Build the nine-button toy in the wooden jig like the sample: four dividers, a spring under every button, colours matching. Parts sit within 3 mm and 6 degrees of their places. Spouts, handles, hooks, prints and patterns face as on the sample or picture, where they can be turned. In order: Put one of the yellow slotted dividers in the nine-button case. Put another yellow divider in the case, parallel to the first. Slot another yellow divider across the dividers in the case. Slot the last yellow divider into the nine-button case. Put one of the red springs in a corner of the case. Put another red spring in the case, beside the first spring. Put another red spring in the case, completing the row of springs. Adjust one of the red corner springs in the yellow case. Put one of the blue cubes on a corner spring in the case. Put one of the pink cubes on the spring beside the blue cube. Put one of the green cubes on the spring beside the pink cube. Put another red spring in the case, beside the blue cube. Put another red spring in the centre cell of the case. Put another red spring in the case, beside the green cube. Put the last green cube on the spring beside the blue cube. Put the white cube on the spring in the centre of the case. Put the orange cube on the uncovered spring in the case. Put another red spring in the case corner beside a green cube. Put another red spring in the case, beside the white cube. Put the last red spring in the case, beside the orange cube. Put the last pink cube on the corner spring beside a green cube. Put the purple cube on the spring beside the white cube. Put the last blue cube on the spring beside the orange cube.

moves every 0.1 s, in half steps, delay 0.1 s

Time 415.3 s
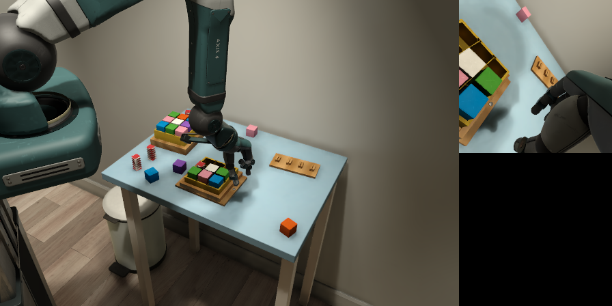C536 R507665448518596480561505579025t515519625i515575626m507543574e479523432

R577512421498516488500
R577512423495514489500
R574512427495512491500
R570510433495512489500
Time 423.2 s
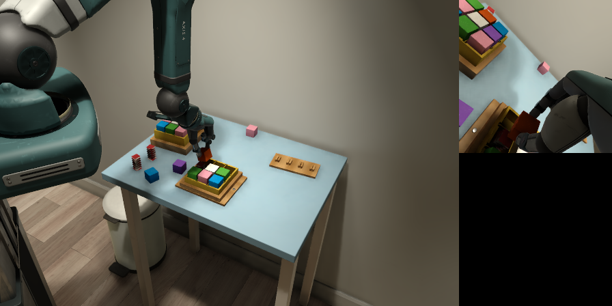C536 R479661477507600498554498584015t515525624i515566625m507544568e462521450

R551522559514526514500
R551526559515526512500
R551530557517526512500
R549534555517526512500
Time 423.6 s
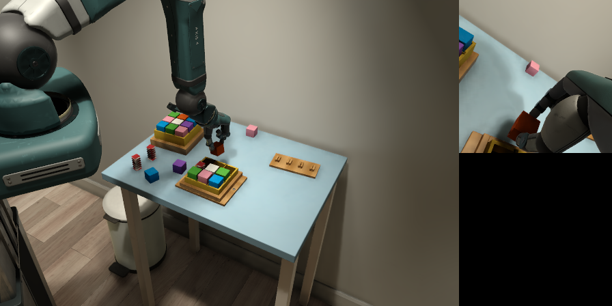C536 R489666490497600508569496572015t515525624i515566625m507544568e464526451

R542540548515524512500
R531546536513520512500
R518544518507512507500
R507536505502502500500
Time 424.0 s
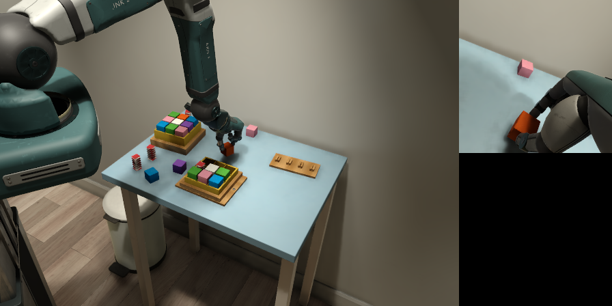C536 R497675500491598518580497559015t515525624i515566625m507544568e467538453

R502520500495488493500
R498506502487478488500
R497498504484472486500
R497498504484472486500
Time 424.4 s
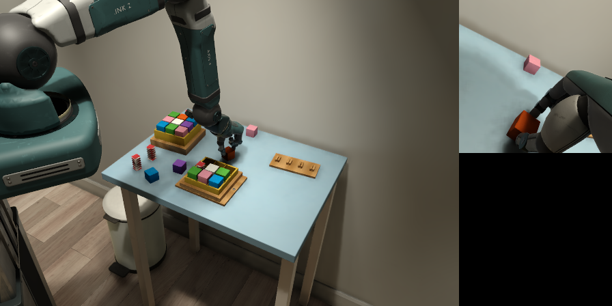C536 R497678500494599512574496567015t515525624i515566625m507544568e467543454

R497500504484472486500
R497500504484472486500
R497500504484470486500
R496500503486472486500t499503500i501497500
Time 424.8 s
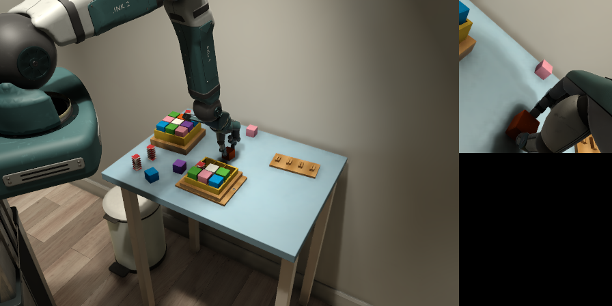C536 R497678500504600500558498581015t515525624i515566625m507544568e466542455

R496500501491484493500t500501500i500499500
R498500500496494497500t500499500i500501500
Rt500497500i500503500
Rt500497500i500503500
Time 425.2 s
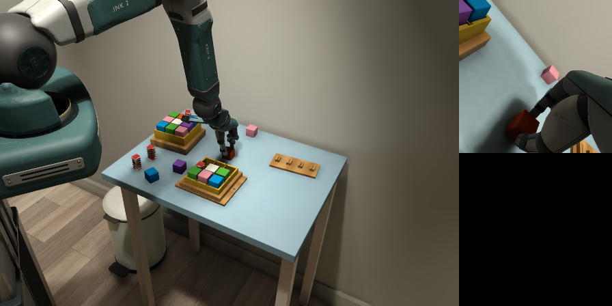C536 R497678500509599495549500587017t515524624i515567626m507543568e465541455

hold
Rt501500500i500503500m500500502
Rm500499503
Rm500499503
Rm499500504
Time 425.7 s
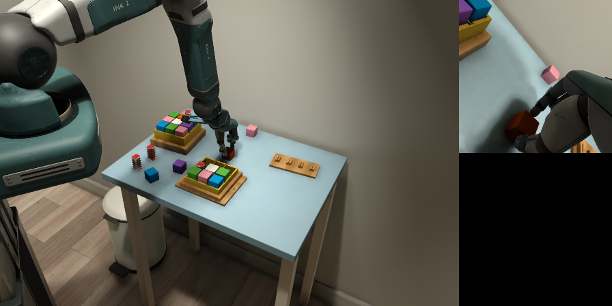C536 R497678500509599495549500587020t515522624i515571626m507543570e465541456

hold
hold
R500500500502504502500
R500502500501506504500t500505500i500494500
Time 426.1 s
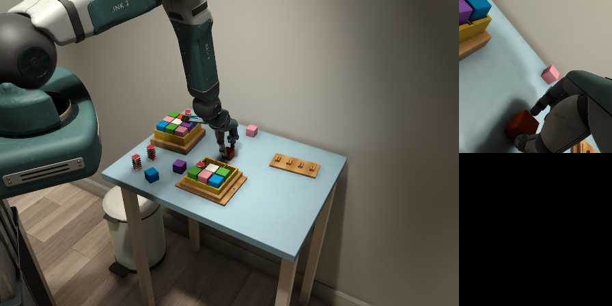C536 R497678500509599495549500587020t516522624i515572626m506543574e465541456

R500502500502504502500
Ri500493500
Rt499500500i500498499
Rt500503499i501494498m500501499
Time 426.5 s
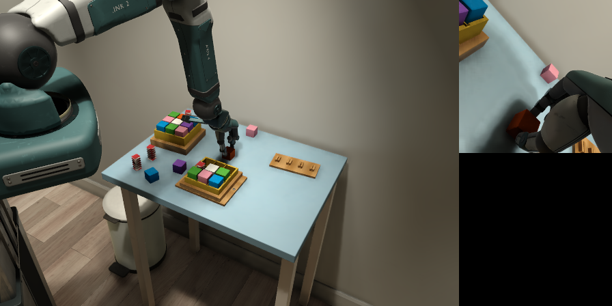C536 R497679500508600496551500586015t516525625i515568626m506543574e465542455

Rt500504499m500500498
Rt500505499m500500497
Ri500497500m500500497
Rm500500497
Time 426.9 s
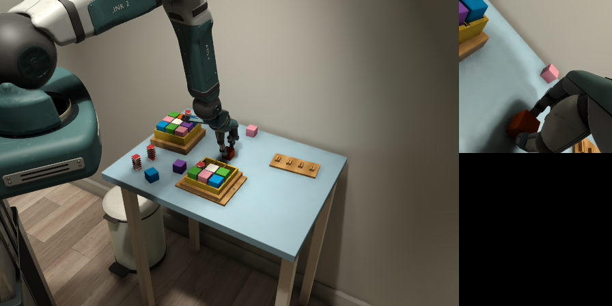C536 R497679500508600496551500586015t515525624i516566625m506543571e465542456

Rt501505499
hold
R498496498
R497478494
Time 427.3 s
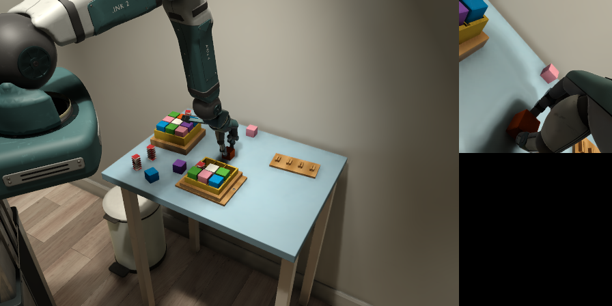C536 R497679500508600496551500586014t516526624i515567626m506543569e465542456

R492460487
R476450469
R459450446
R447456430
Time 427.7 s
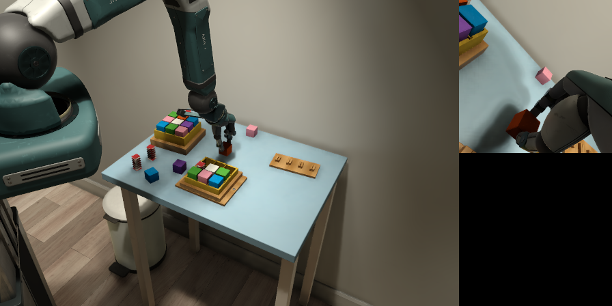C536 R493670495508600496551500586014t516526624i515567626m506543569e464534454

R443462426500500498500
R443468426
R447476430
R459490444500500500500
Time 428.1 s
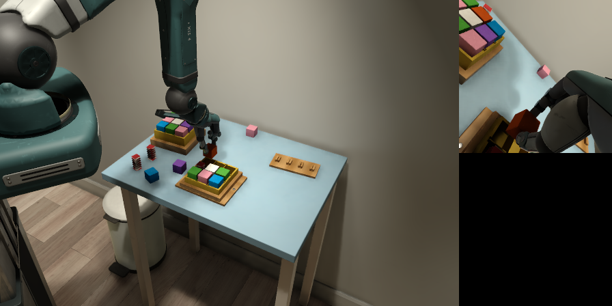C536 R481662480509600497551498586014t516526624i515567626m506543569e462523451

R473504462
R487508480
R495504493
hold
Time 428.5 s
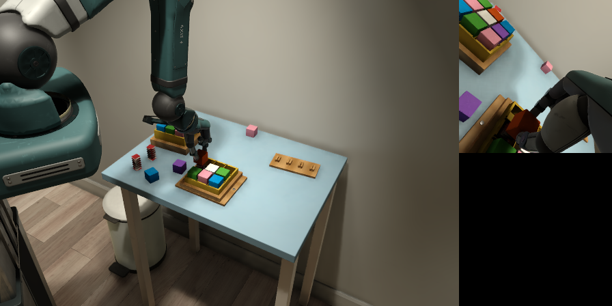C536 R476662473509600497551498586014t516526624i515567626m506543569e462522450

hold
R500506500498496500500
R500514500496496497500t500503500
R502522500t500502500
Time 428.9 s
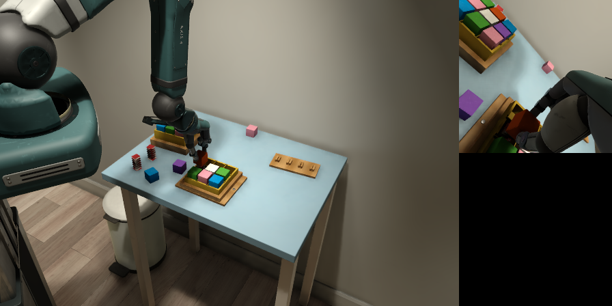C536 R476663473509599496550499587014t516526624i515567626m506543569e462522451

R502526498
R502522498i500497499m500500501
R500518500
R502514500
